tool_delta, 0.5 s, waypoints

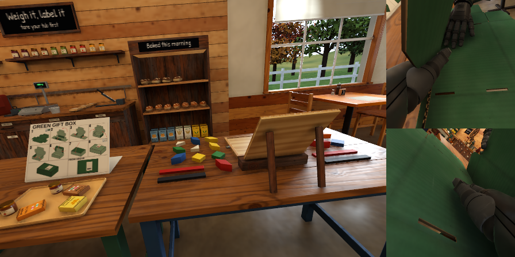R -1023 479 352, -30 95 9, -92 -31 24, 24, tips 46 87 62, 24 120 82, 7 128 86, -15 121 83, -34 103 72. L -1272 407 369, 11 87 -48, -92 -9 -37, 29, tips 50 -86 62, 24 -126 74, 4 -129 84, -15 -121 81, -34 -105 70. Base. Camera 1225, -3 31 95, 100 8 0

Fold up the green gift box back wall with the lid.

R499497509506502500485t500500500i497497504m492489511r500498502l500500500 L494501510495500499484t492496499i498516517m500501503r500500501l500500500 B500500500
